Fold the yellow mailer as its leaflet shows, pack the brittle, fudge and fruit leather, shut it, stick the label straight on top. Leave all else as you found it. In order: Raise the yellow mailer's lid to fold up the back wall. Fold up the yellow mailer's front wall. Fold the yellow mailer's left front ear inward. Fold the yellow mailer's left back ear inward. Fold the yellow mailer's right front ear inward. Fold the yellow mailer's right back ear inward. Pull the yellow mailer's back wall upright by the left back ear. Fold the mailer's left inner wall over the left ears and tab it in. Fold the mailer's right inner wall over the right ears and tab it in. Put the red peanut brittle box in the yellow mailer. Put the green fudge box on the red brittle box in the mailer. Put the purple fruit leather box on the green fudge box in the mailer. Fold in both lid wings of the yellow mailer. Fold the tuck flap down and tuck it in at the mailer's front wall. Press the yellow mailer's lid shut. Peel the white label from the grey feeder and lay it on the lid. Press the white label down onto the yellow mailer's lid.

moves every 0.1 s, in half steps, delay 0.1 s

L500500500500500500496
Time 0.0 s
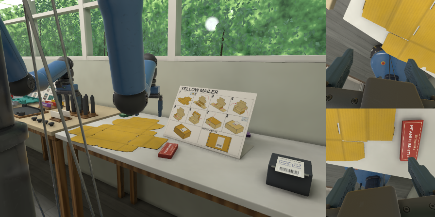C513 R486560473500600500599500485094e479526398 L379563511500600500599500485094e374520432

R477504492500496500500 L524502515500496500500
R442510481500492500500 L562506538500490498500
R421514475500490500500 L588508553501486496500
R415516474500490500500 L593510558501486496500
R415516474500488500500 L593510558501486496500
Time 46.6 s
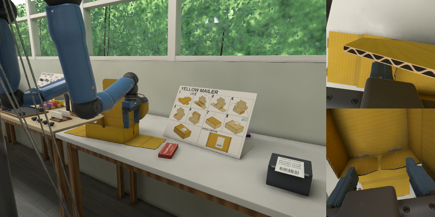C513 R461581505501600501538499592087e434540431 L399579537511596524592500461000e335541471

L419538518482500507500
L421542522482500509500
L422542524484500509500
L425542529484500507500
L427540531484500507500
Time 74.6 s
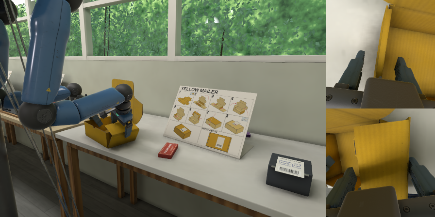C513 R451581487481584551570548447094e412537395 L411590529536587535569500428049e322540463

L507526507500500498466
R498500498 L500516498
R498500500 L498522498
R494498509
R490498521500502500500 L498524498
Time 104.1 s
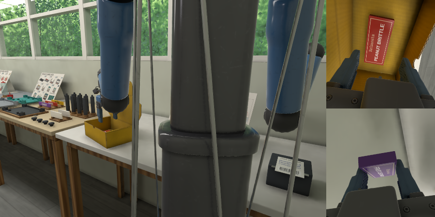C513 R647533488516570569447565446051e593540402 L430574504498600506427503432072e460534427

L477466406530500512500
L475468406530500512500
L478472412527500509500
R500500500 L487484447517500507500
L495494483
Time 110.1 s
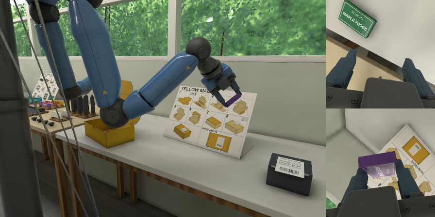C513 R564533432560570538424565498051e465540408 L414574600515596525473528408083e382538512

L527516529488446488500
L529516530488446488500
L527516529488446488500
L527514529488446488500
L529514530488446490500
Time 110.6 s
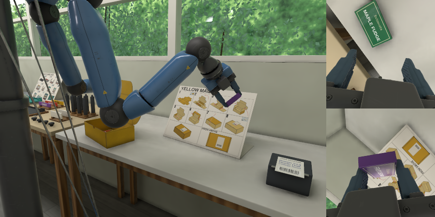C513 R564533432560570538424565498051e465540408 L422579609514597521526516405083e387533522

L529514530488446490500
L527516529488446490500
L525514527489448492500
L515506517493468495500
hold
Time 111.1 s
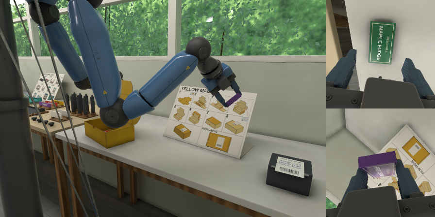C513 R564533432560570538424565498051e465540408 L430583617514598516572502430083e392527533

L500498500
hold
hold
hold
L505536507
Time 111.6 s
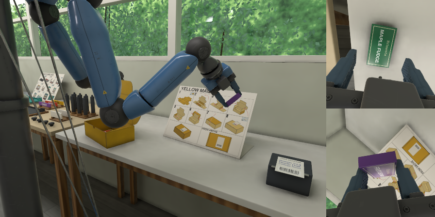C513 R564533432560570538424565498051e465540408 L430583617514598516574500433083e393526534

L512568512
L512568512
L508554510
L503532505
L502508500
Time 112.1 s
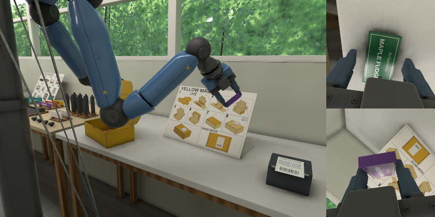C513 R564533432560570538424565498051e465540408 L433598620514598515574500433083e395522539

hold
L498498498500500500465
hold
hold
hold
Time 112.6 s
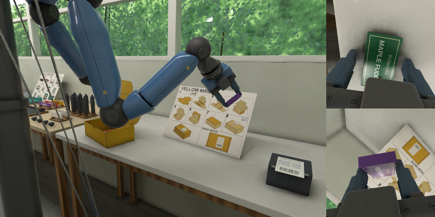C513 R564533432560570538424565498051e465540408 L433599620514598516574500433069e395522539

L500500500
hold
L500492500
L500452500500500500492
L500418500
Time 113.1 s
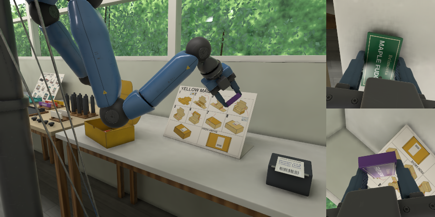C513 R564533432560570538424565498051e465540408 L433598620514598516574500433054e395522539

L500438500
hold
L500496500
hold
hold
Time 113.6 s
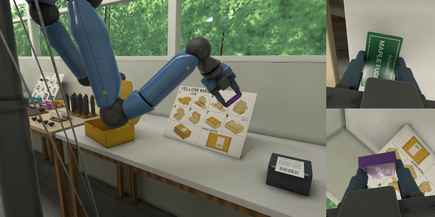C513 R564533432560570538424565498051e465540408 L433587620514598516574500433054e395523537

hold
hold
hold
hold
L493464484
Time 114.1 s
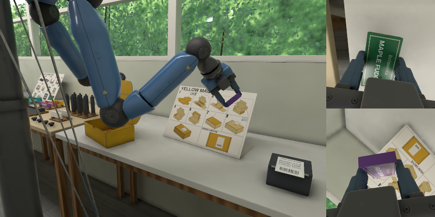C513 R564533432560570538424565498051e465540408 L433587620514598516574500433054e394523537

L485428469
L483414462
L483414462
L483416462
L484416465
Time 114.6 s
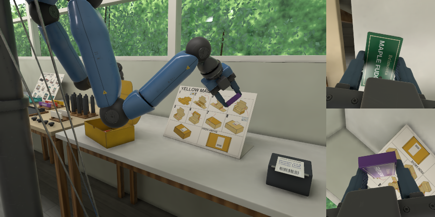C513 R564533432560570538424565498051e465540408 L429567612514598516574500433054e392528531

L484416465
L484422466
L490452478
hold
hold
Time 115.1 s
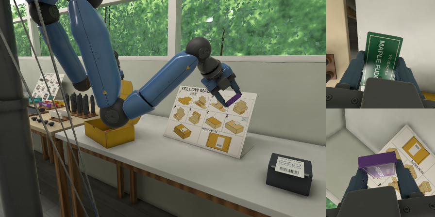C513 R564533432560570538424565498051e465540408 L426549604514598516574500433054e391529529

hold
hold
B494501503
B482504508
B469507513
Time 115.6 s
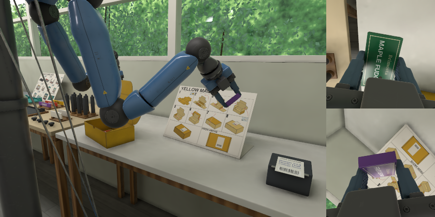C513 R563533433559571538424565497051e464540407 L424550604513598515575500434054e390529529

B459509517
B451511521
B445513524
B441513526
B440513526
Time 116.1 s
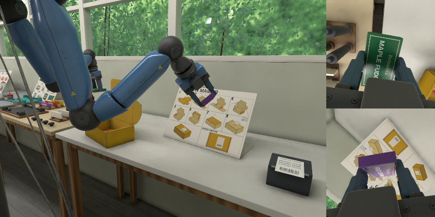C513 R536532431556570544425565491051e440540398 L381550589513598517580500441054e354529511

B442512525
L500496498 B447511523
B454510520
B463509516
B474506512
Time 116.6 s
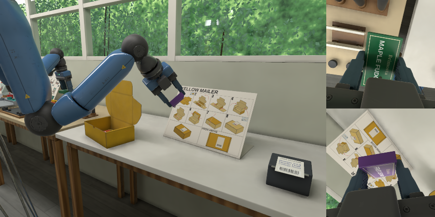C513 R512532427553570548426566485051e421540388 L346549573512598518585500447054e328529495

B487503507
hold
hold
hold
hold
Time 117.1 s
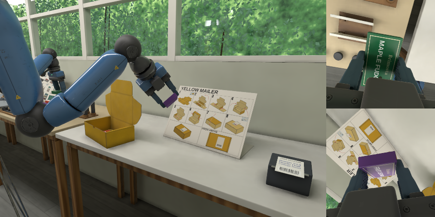C513 R509533428551571549426565484051e416540385 L341550571511598518586500448054e320529490

hold
hold
hold
hold
hold
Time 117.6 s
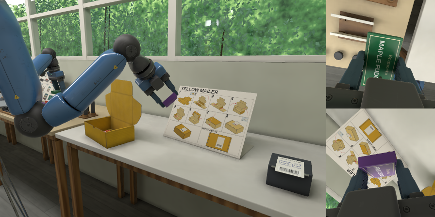C513 R508532428552570549426565484051e416540385 L340549570511598518586500448054e320529490

L539508477504520503500
L574516451505542505500
L585520438505548507500
L587518439503548505500
L586518441501548504500
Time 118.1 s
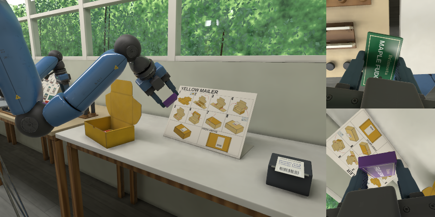C513 R508532428552570549426565484051e416540385 L356553560512598518567505426054e324532484

L584518442499550506500
L584518442497548506500
L585518438497548506500
L583516438497548504500
L583514438495548503500
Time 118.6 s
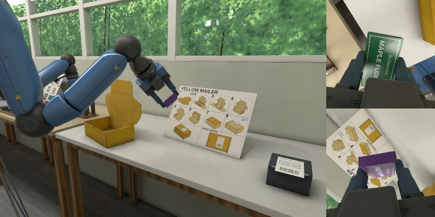C513 R508533428552570549426565484051e416540385 L380558544513599510525507403054e331533477

L585516438495548503500
L584518440496550501500
L584522440496550499500
L582524440496550499500
L582526442494550497500
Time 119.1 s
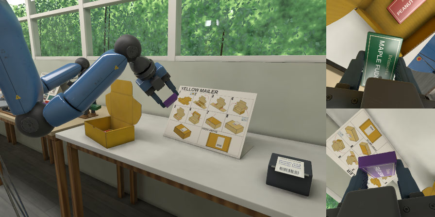C513 R509533428552570549426565484051e416540385 L404564527513599500477503403054e340532474

L582528444493550495500
L582530444495550495500
L579534446495548495500
L568552454495540495500
L551570465497530493500
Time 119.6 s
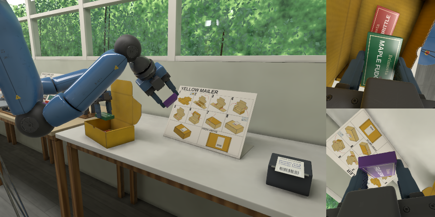C513 R508533428552570549426565484051e416540385 L426574511514598488435500424054e352527474

L528576481499516496500
L507572495498504498500
L498554502
L497536504500498498515
L500516502
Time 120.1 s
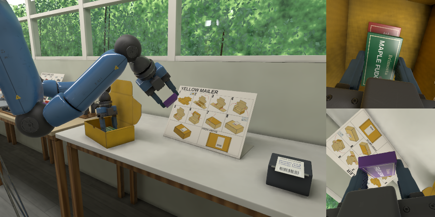C513 R508533428552570549426565484051e416540385 L432592508514598485427500432054e356524474

L500504502
hold
hold
hold
L498498500
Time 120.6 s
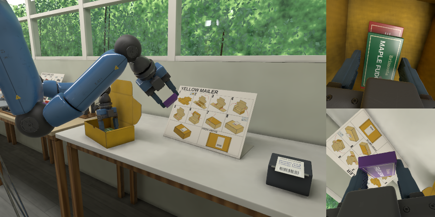C513 R509533428552570549426565484051e416540385 L432594508515598485427500431069e356524474

hold
hold
hold
R470516531498494510500 L500462500
R441534564494488519500 L500422500
R431538575494484521500 L495410503502500498500
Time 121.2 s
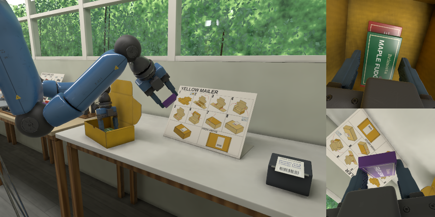C513 R506534430548572549424563482051e416540386 L432590508515598485427500431069e356525474

R430536572496482522500 L488412510507500497500
R430536570496484522500 L478418520513498494500
R432538573498484522500 L470422529518498489500
R432536573498484522500 L461428537523498486500
R432536573498484522500 L457430543527498485500
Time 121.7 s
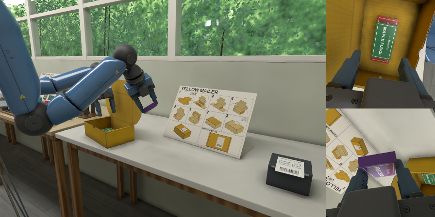C513 R487545451525582551417545467051e413540389 L427567512520598495428511431069e351528472

R432534573500482520500 L455432543528496483500
R432534571500482520500 L458436541525496484500
R432534571500484522500 L475460524516498491500
R432534571502484523500 L492488509
R434534573502484521500 L500500502502500500500
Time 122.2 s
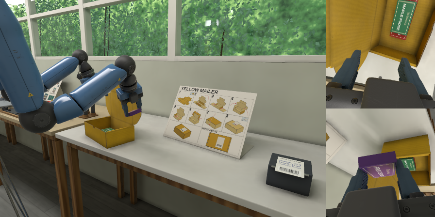C513 R467555471499586551416527453051e413539394 L417550522533593517433536435069e342533469

R436534570502484521500
R447526555503486517500
R460516541504490513500
R465514536504492511500
R467514535504492511500
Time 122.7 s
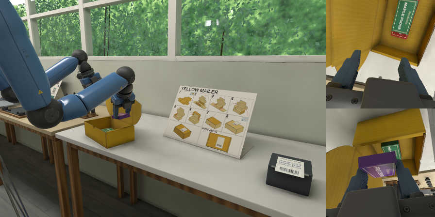C513 R451564488478583551420514442051e414538400 L417550523533593518433536435069e342533468

R467516535502492511500
R467516537502492511500
R467514537502494511500
R465516536504492511500
R455530547505490515500
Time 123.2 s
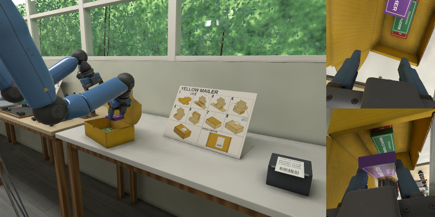C513 R442568498465579550423506437051e416537405 L417550522533593518433536435069e341533468

R449546554505490517500
R464564538504492511500
R485572516
R497558504
R500534498500500500515
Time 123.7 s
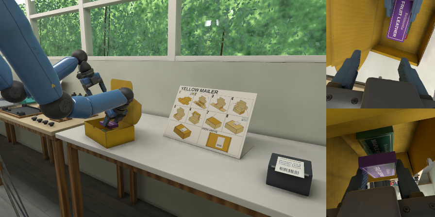C513 R432585508453573549428500431051e417534412 L417550523533593518433536435069e341533468

R500516498
hold
hold
hold
hold
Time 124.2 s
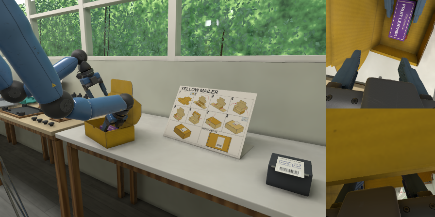C513 R432588508453573549428500431066e417534412 L417550522533593518433537435069e341533468

hold
hold
hold
hold
R498498498
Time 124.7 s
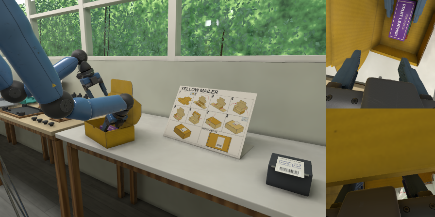C513 R432588508453573549428500431066e417534412 L417550522533593518433537435069e341533468

L500498498
L498498498
hold
hold
R502454500500498498500 L476484530491500494475
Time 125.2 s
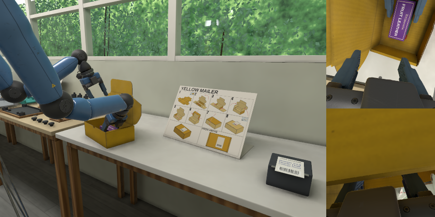C513 R431588508453573549428500431066e417534412 L417550522533593518433536435069e341533468

R505412497503494494478 L454466561481500490500
R513416486513480484500 L463458577477502494500
R523438476521468475500 L487462579476506500500
R529460473522464471500 L508478577473510505500
R529478473520464471500 L524494569470514509500
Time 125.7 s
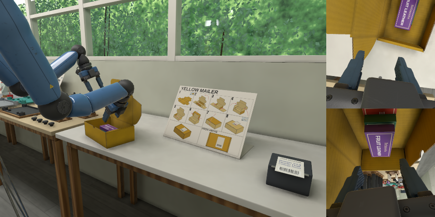C513 R434571505455574550439515422066e417535409 L410542538538593502433528431049e343527483

R525488476517470477500 L524504555470514511500
R517490483513476482500 L518512536474510509500
R515490484511480484500 L514516525479508506500
R513490484511480484500 L512516521479508506500
R516490481513476482500 L509512516483508505500
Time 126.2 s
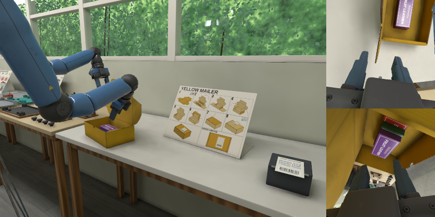C513 R441567499458576550467538414044e418535407 L415544551529592472424504435044e353507504

R525488476517468475500 L505506507491504502500
R532486471520462469500
R532484469520460467500
R530482469520458467500
R530484469520458467500
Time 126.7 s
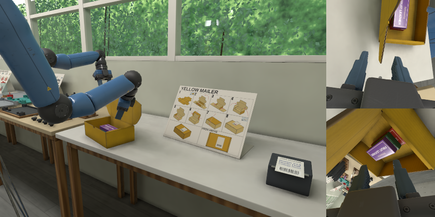C513 R448563493462577550507557418044e419536405 L417546553525590463422497438044e356498509

R530484469518458467500
R530484469518456467500
R532484471518456467500
R532484471518458467500
R532482469518458467500
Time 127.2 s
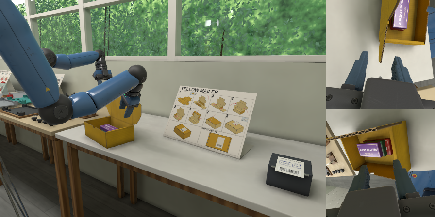C513 R457559484466579550556560443044e421536402 L417546553525590464422497438044e356498509

R531484473516456466500
R533484478516454468500
R534486484518454471500
R534486492517454473500
R536486501517454473500
